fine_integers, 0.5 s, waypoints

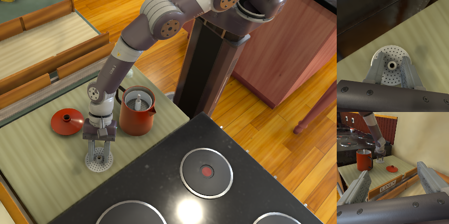R 233 -351 283, 71 70 -7, 68 -66 33, 94. L 594 137 29, 36 38 -85, 72 -70 -1, 35. Base. Camera 835 505 930, -48 -32 -81, -71 69 15
23340,-35075,28264,-17872,-11086,-19128,9400,59371,13658,2947,-26109,-10979,-7306,3453,0,0,0

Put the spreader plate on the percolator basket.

23330,-35080,28262,-17861,-11098,-19144,9400,59335,13644,2249,-26088,-10986,-7463,0,0,-3,0
